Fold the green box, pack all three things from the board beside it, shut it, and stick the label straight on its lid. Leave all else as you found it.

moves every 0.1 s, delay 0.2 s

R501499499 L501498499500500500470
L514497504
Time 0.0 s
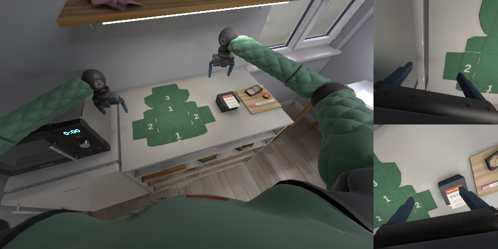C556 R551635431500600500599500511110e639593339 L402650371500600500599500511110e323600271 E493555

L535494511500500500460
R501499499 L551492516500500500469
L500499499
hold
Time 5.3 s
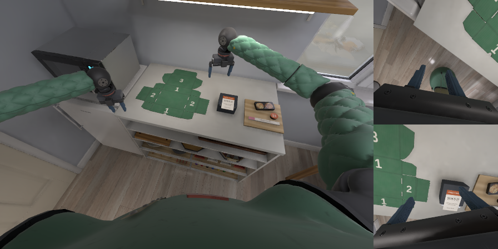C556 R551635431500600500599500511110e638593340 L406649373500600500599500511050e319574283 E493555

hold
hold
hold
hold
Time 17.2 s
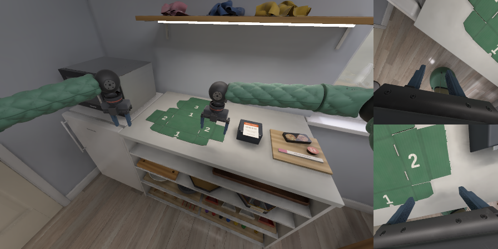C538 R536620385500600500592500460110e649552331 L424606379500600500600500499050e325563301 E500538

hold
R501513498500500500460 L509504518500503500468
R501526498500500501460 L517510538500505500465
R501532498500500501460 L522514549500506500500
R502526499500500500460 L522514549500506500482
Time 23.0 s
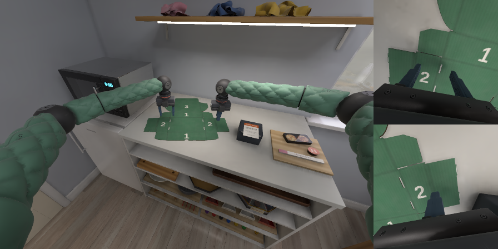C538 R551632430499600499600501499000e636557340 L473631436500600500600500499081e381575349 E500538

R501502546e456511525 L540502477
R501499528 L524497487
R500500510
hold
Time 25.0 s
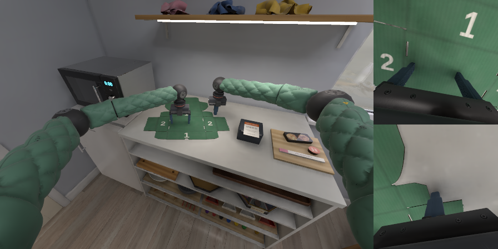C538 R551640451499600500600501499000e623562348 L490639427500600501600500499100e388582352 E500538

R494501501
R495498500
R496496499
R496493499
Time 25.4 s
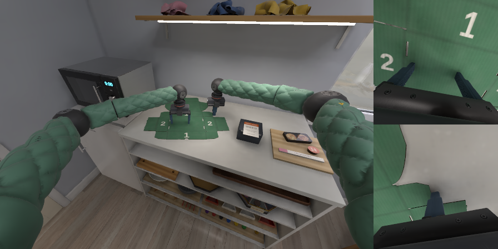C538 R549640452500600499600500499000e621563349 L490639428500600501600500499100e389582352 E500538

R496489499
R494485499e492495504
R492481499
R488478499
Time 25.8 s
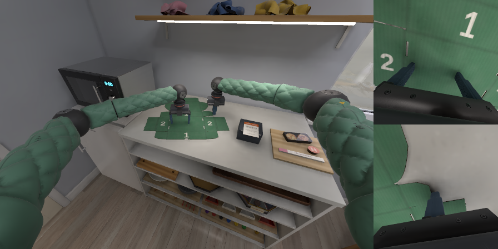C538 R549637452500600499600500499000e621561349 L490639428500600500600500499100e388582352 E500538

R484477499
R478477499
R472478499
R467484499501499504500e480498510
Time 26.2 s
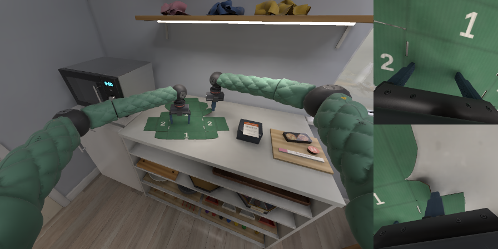C538 R545628452500600499600500499000e619556351 L490639428500600500600500499100e388582352 E500538

R463491499501499509500 Le506507501
R461501499500500514500
R462504500500500518500
R465513499500500520500
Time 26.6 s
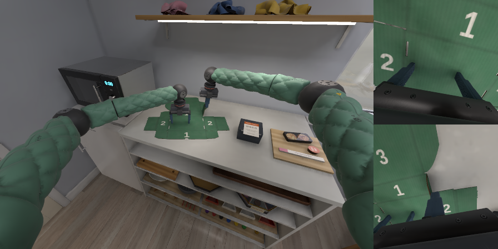C538 R531624452490599500599510500000e615556352 L491639428500600500600500499100e389581352 E500538

R469518499500500520500
R476522499500500520500
R482522499500500519500
R490516499501500512500
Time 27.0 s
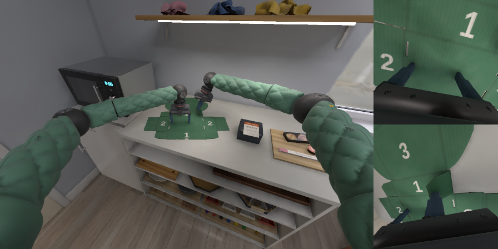C538 R518631452462593499593538500000e615570351 L491639428500600500600500499100e389581352 E500538

R494511499e493512501
R497504499
R500499497500500499500
R511490483500500495500
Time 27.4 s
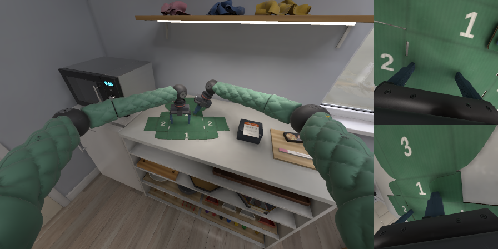C538 R515637452453588500588547500000e616576350 L490639427500600500600500499100e389581352 E500538

R522481467500500490500
R529481457500501488500
R530488454499500488500e530479486
R532495454499500488500
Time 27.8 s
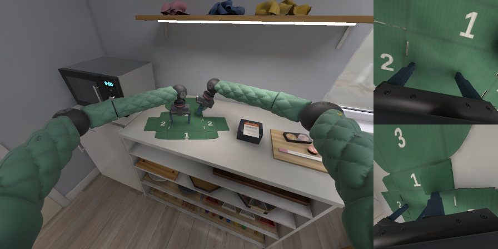C538 R522631441463593501593537500000e626570346 L490639427500600500600500499100e389581352 E500538

R532499454499500487500
R533502454499500487500
R533502454500500488500
R533502454500500488500e524491482
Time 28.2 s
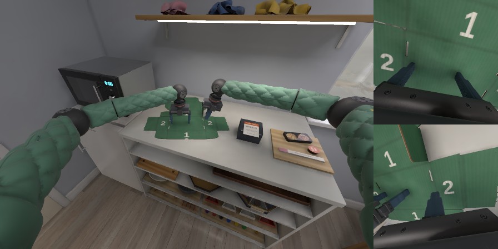C538 R535630422480598500598520499000e640562338 L490639428500600500600500499100e389581352 E500538

R531503455499500488500e520489484
R527508461499499489500e515493488
R521515469499500491500
R512519481499500495500
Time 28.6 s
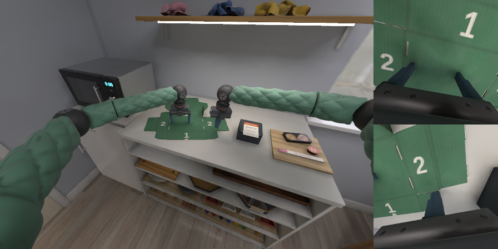C538 R548633404495600501600505500000e651558329 L490640428500600501600500499100e389581352 E500538

R503515493
R496513497
R493507499
R493501500
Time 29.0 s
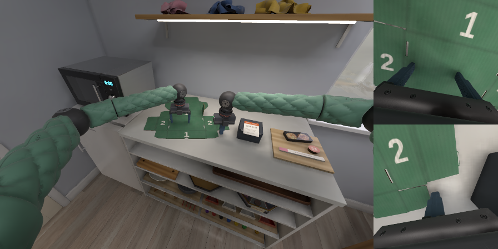C538 R551638399500600500600500499000e652559328 L490638428500600500600500499100e388581353 E500538

R494499500
R496498500
R496496500
R496493500
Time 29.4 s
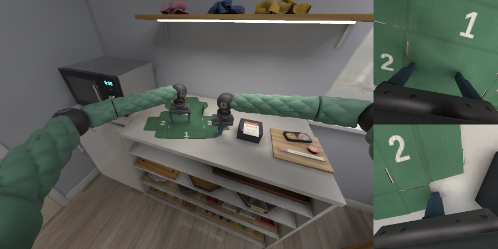C538 R549639400500600500600500499000e651560329 L490638428500600500600500499100e388581353 E500538

R496489500
R494486499
R493483499
R489480499e492492507
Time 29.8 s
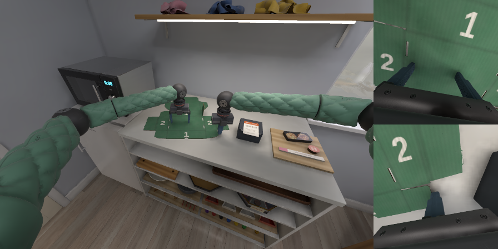C538 R549636400500600500600500500000e651558329 L490638428500600500600500499100e388581353 E500538

R485477500
R479476500
R474479500
R466483500500500504500
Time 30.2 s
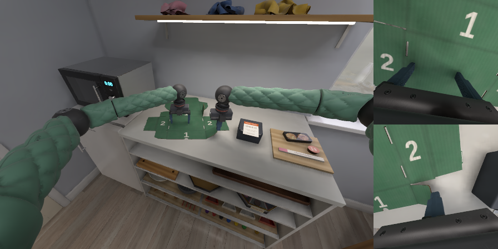C538 R544628400500600500600500500000e648555331 L490639428500600501600500499100e388581353 E500538

R463491499500500509500
R461501499500500514500e491516507
R461510499500500518500e496521503
R465519499500500520500
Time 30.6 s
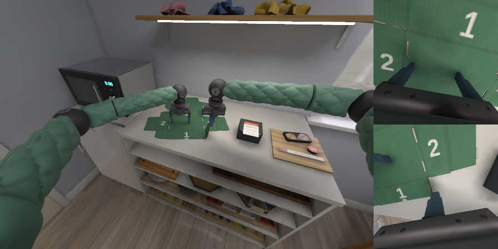C538 R531622400490599500599510500000e644556335 L490639428500600501600500499100e389581353 E500538

R469525500500500520500
R477528499500500519500
R483525499500500518500
R489517499500500512500
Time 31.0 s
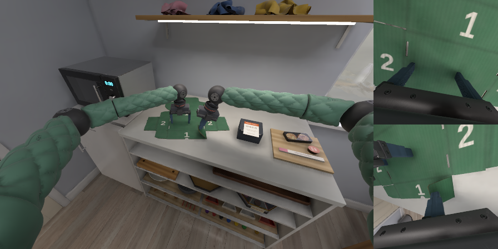C538 R518630400463593500593537500000e645568334 L490639428500600500600500499100e389581353 E500538

R493511499
R495505499
hold
hold
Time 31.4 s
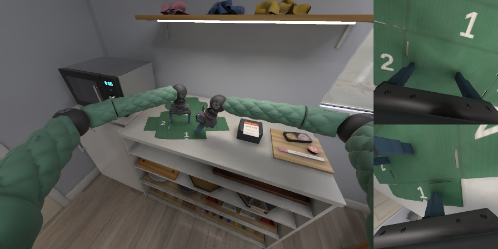C538 R514636400453588500588547500000e646574332 L490639428500600500600500499100e389581352 E500538

hold
R509480501500500496500e500487502
R520462503500500492500e502474502
R530456508500500490500e505468500
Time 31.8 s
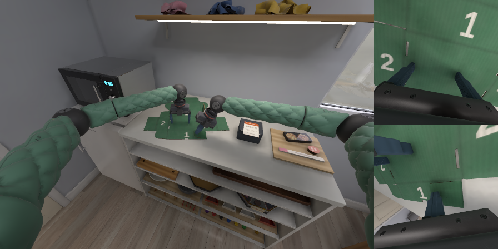C538 R516634399455589500589545500000e646573332 L490639428500600500600500499100e389581352 E500538

R536467511500500489500
R543478518500500488500
R545492521500500489500
R546504524500500489500
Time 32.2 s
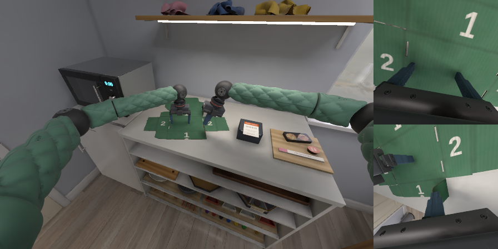C538 R531620405469595500595531500000e650561330 L490639428500600501600500499100e389581353 E500538

R546512525500500489500e499496501
R546515524500500489500e499496501
R546515524500500489500e498497502
R544516523500500490500e496502503
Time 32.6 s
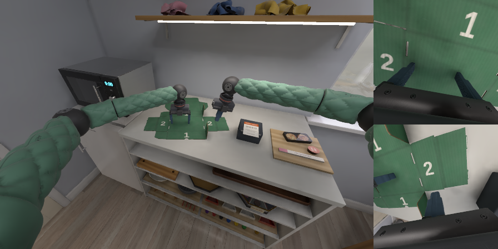C538 R550624415483599500599517500000e651559329 L490639428500600500600500499100e389581352 E500538

R542517523500500490500e496503503
R535519519501500491500e494504505
R525525513501500493500e492510507
R512521508e492509507
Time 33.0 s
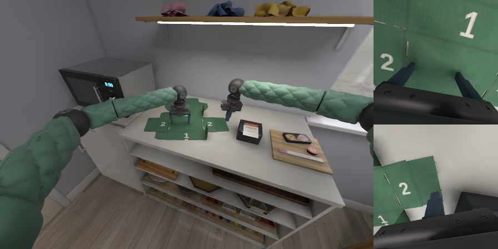C538 R568632424497600500600503500000e651559329 L490639428500600501600500499100e389581352 E500538

R504518503e492509507
R496511499500500499500e493509505
R493505499e492507506
R491501500e491505507
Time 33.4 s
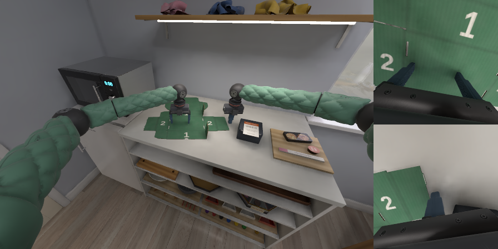C538 R571640426500600500600500500000e650561329 L490639428500600500600500499100e388581352 E500538

R492501499e491504508
R495497500
R496495499
R496491499
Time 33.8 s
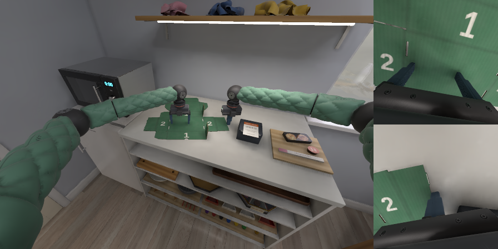C538 R569639426501600500600499500000e649560331 L490638428500600500600500499100e388581352 E500538

R496489499
R495488499
R494487499
R492485499
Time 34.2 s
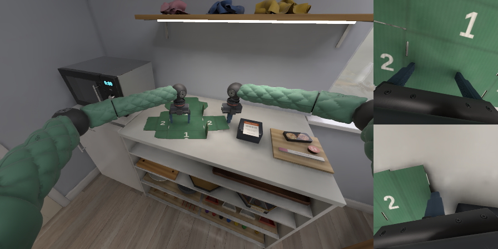C538 R568636426501600500600499500000e649559331 L490638428500600500600500499100e388581352 E500538

R490484499
R486482499
R483481499
R476481499e486493512
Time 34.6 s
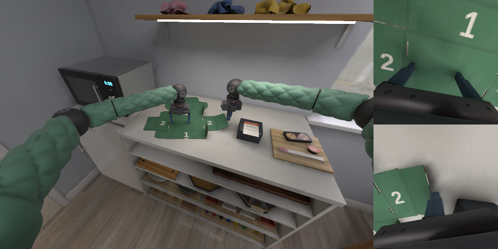C538 R566630426501600500600499500000e648557331 L490638428500600500600500499100e388581352 E500538

R471484499
R464489499
R461496499
R462504500
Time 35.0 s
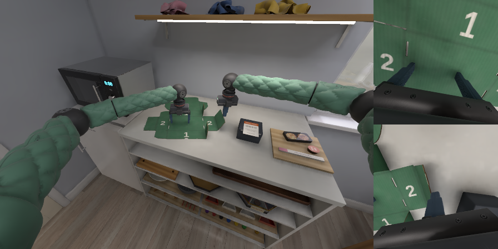C538 R556623426501600500600499500000e643554336 L490638428500600501600500499100e388581353 E500538

R469507500500500502500
R490511499500500508500e499513500
R513514499500500515500e521519484
R526519499501501520500
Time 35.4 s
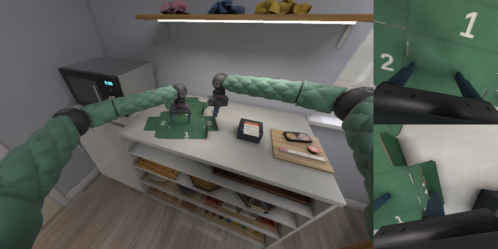C538 R545627426497600499600503500000e639557339 L491639428500600500600500499100e389581352 E500538

R523525498500500520500
R511521500500500520500
R500517499500500519500
R492505499500500512500
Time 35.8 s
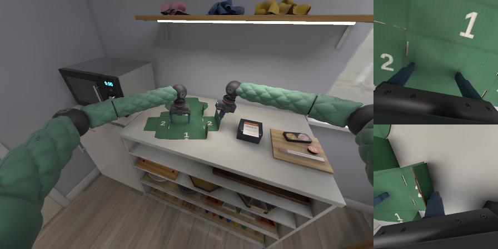C538 R553635426469595500595531500000e650568329 L490639428500600500600500499100e388581352 E500538

R490493500
R485483500
R483478500e490492510
R481475500e489491511
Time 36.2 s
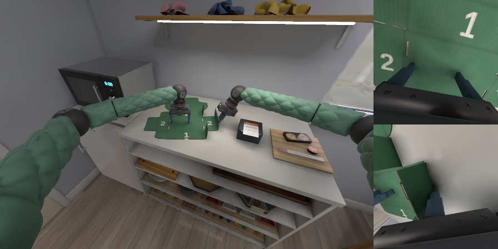C538 R550634426459591500591541500000e651571327 L490639428500600500600500499100e388581352 E500538

R481476500e488494511
R479479500e487494512
R476481500
R477486500
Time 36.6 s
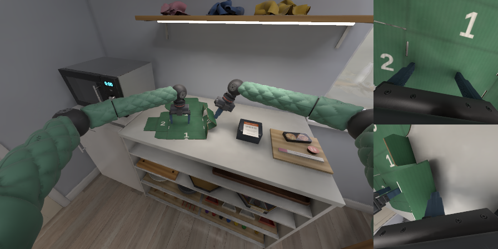C538 R543625426459591500591541500000e648567331 L490639428500600500600500499100e388581352 E500538

R480490500
R488495499
R494498499
hold
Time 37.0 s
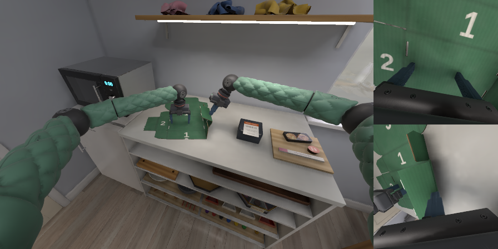C538 R537621426459591500591541500000e645565334 L490639428500600500600500499100e389581352 E500538

hold
hold
R502486499503493500510
R505473499507486500516
R506464500509482500500
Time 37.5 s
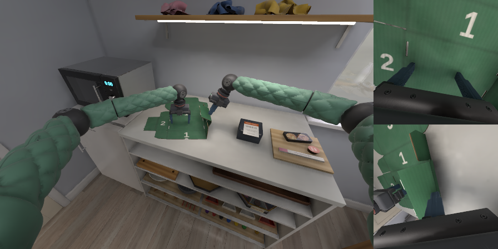C538 R536620426459591500591541500000e645565333 L490639428500600500600500499100e389581352 E500538

R505465499509481500517e498490502 L500512498
R500470499508482500500e496490504 L499499498
R494476499508482500508e492493507 L497486499500500500478
R485485499508482500500e486501511 L485474506
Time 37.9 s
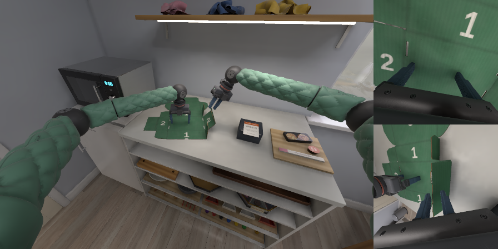C538 R539608426459591501587539528025e647561332 L490640428500600500600500499100e388581352 E500538

R478486498508482500508e483501513 L471468513500500499460
R471495496508483500500e479504516 L460480518500500499470
R466502497508482500509e475509518 L457493522500500500471
R465504499509482500500e472509520 L457498526
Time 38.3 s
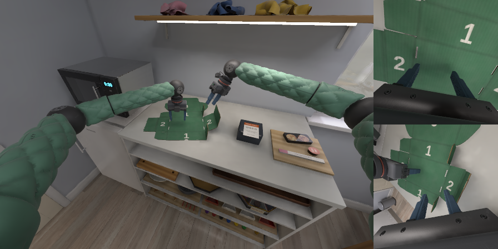C538 R532602425458591500577535554041e642560334 L482631430500600500600500499058e382577349 E500538

R466508499509482500508e473511518 L458501525500500500479
R469513499508482500500e475512516 L457504524
R471514499508482500508 L457499525501500500483
R474519498508483500500 L461501522
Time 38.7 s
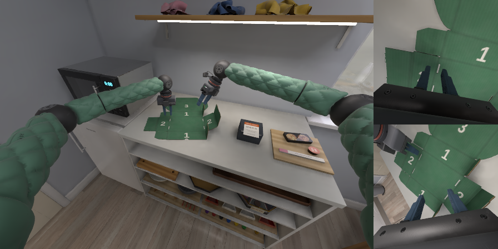C538 R519605425458591500560527576058e635562340 L465631441500600499600500499017e378575347 E500538

R476522498508483501508 L465500520
R479525499508483501500 L479501511e508501504
R480527499509482500508 Le509499505
R479527499509482500500
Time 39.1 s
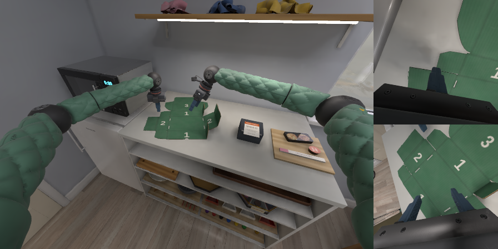C538 R509613425458591500538518591074e629567344 L450631451500600500600500499000e376574346 E500538

R481528498508482500508
R480528499508482501500
R481526499508484501500e478518508 L500498499
R488516498505490500500
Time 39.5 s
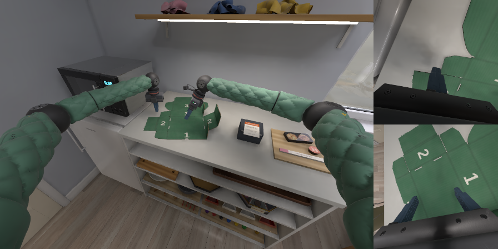C538 R499627425458591500509505599090e622574346 L449631451500600500600500499000e376573346 E500538

R496504499
hold
hold
hold
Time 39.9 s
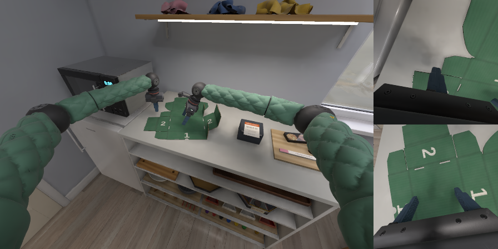C539 R495631425458591500500500600090e620576347 L449632451500600500600500499000e376573346 E500538

hold
R501499499 L502498499
R502498499 L503498499
hold
hold
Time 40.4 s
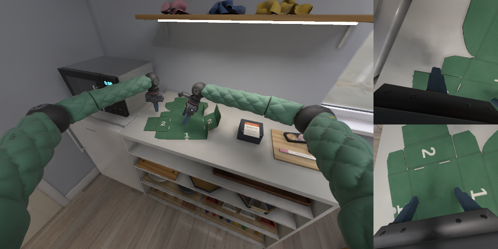C539 R496631425458591500500501600090e620576347 L450631451500600500600500499000e376573346 E500538

hold
R500512499 L501508498
R501524498 L501516498
R501527498 L501519499
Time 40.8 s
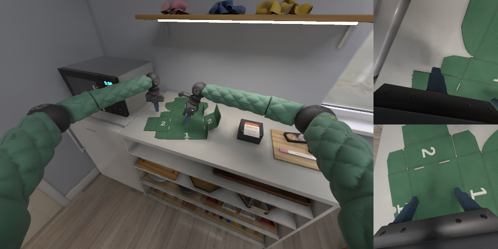C538 R496631425458591500501500600090e619577347 L450632451500600500600500499000e376574346 E500538

R501518499 L502514499
R500511498 L504509499
R500511498500500500500 L506505499
L507502500
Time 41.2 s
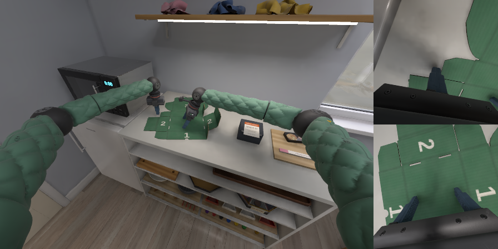C538 R496639425457590500501500600089e619581347 L451639451500600500600500499000e377578347 E500538

L506500500
L504497500
L504495500
L504492500
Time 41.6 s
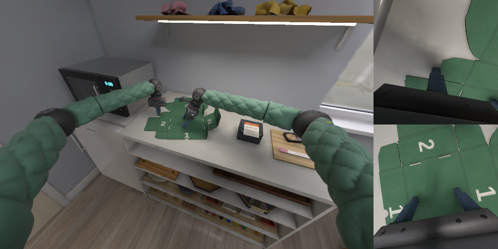C538 R496639426457590500501500600089e619581347 L452640451500600500600500499000e379578348 E500538

L505489500
R500511498 L506485500
L508482500
L511478500
